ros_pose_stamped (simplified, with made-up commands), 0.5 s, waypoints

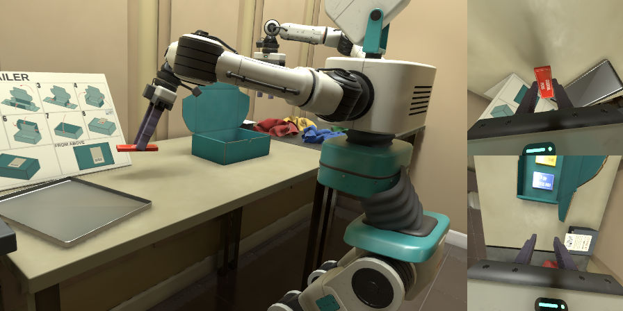R 557 -205 211, 0 0 -100, 100 -2 0, 46. L 507 427 97, 17 35 -92, -90 43 0, 38. Base. Camera -286 968 334, 62 -74 -26, -75 -66 8
right_pose: {position: {x: 0.5565, y: -0.2052, z: 0.2112}, orientation: {x: 0.716, y: 0.698, z: 0.002, w: 0.001}}
right_gripper: {position: 0.0456}
left_pose: {position: {x: 0.5068, y: 0.4267, z: 0.0974}, orientation: {x: -0.524, y: 0.829, z: 0.104, w: 0.166}}
left_gripper: {position: 0.0382}
base: {forward: 0.0000, left: 0.0000, turn_left: 0.000}

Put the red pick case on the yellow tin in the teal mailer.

right_pose: {position: {x: 0.5565, y: -0.2054, z: 0.2112}, orientation: {x: 0.716, y: 0.698, z: 0.002, w: 0.001}}
left_pose: {position: {x: 0.4932, y: 0.2550, z: 0.1165}, orientation: {x: -0.279, y: 0.941, z: 0.056, w: 0.181}}
left_gripper: {position: 0.0364}
base: {forward: 0.0000, left: -0.0001, turn_left: 0.000}
